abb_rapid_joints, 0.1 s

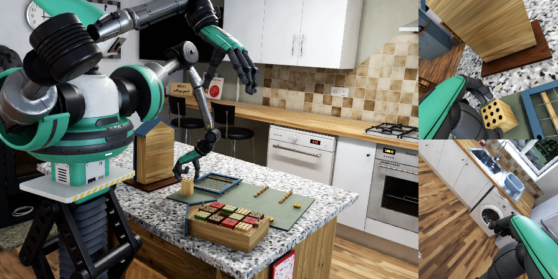R joints 121 22 -78 94 -96 100 -109, 431 8 525, 0 0 -100, 100 0 0, 96, tips 15 -12 123, 21 106 124, 4 106 125, -13 107 122, -28 104 102. L joints 3 121 -68 117 -69 59 4, 39 519 78, -1 1 -100, 97 23 0, 51, tips 15 -13 125, 24 -80 126, 7 -78 125, -10 -40 66, -22 -39 59. Torso joints 405. Base. Camera 797 -815 608, -43 87 -23, 89 45 5
T_ROB_R: MoveAbsJ [120.7,22.0,-77.7,94.1,-95.6,100.2,-109.1], vmax, fine, tool0;
T_ROB_R: g_MoveTo 96.0;
T_ROB_R: Set_thumb [14.9,-12.0,123.1];
T_ROB_R: Set_index [21.1,105.6,124.2];
T_ROB_R: Set_middle [3.9,106.3,125.3];
T_ROB_R: Set_ring [-12.6,106.7,121.6];
T_ROB_R: Set_little [-28.2,104.4,102.2];
T_ROB_L: MoveAbsJ [2.7,120.5,-68.0,116.8,-69.1,58.8,4.2], vmax, fine, tool0;
T_ROB_L: g_MoveTo 50.5;
T_ROB_L: Set_thumb [15.4,-13.3,124.6];
T_ROB_L: Set_index [24.0,-80.0,125.8];
T_ROB_L: Set_middle [6.6,-77.7,125.3];
T_ROB_L: Set_ring [-10.2,-40.1,65.9];
T_ROB_L: Set_little [-21.5,-39.3,59.4];
Set_torso [404.6];
Set_base [0.0,0.0,0.0];

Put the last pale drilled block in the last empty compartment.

T_ROB_L: MoveAbsJ [2.3,119.5,-67.9,116.1,-69.6,58.5,4.6], vmax, fine, tool0;
T_ROB_L: g_MoveTo 42.3;
T_ROB_L: Set_thumb [15.4,-17.3,124.6];
T_ROB_L: Set_index [24.0,-74.1,125.8];
T_ROB_L: Set_middle [6.6,-72.7,125.3];
T_ROB_L: Set_ring [-10.2,-40.1,66.1];
T_ROB_L: Set_little [-21.5,-39.5,59.7];
Set_base [0.1,0.1,0.0];
